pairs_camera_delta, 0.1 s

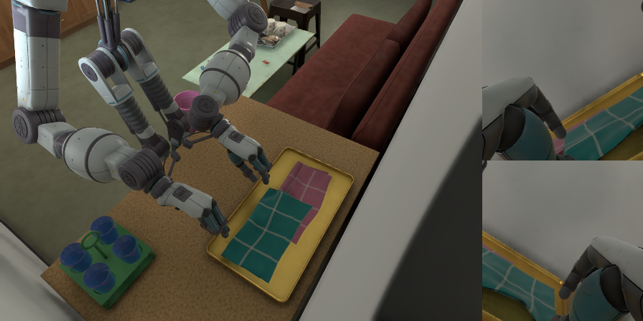R -63 184 806, 43 77 47, 70 5 -71, 14, tips 21 33 154, 23 82 155, 9 54 93. L 52 52 909, 43 77 47, -70 -5 71, 14, tips 21 -34 153, 23 -82 155, 9 -54 93. Base. Camera 811, -2 -64 -77

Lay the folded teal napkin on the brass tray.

R: position x=-27 y=-26 z=-23 rotation rx=+1.4 ry=-1.9 rz=+1.5 thumb thumb_x=+0 thumb_y=+0 thumb_z=+0 index index_x=+0 index_y=+0 index_z=+0 middle middle_x=+0 middle_y=+0 middle_z=-1 | L: position x=-15 y=-39 z=-12 rotation rx=+1.4 ry=-1.9 rz=+0.9 grip=+1 thumb thumb_x=+0 thumb_y=+0 thumb_z=+0 index index_x=+0 index_y=+0 index_z=+0 middle middle_x=+0 middle_y=+0 middle_z=+0 | base forward=+0 left=+0 turn_left=+0.0
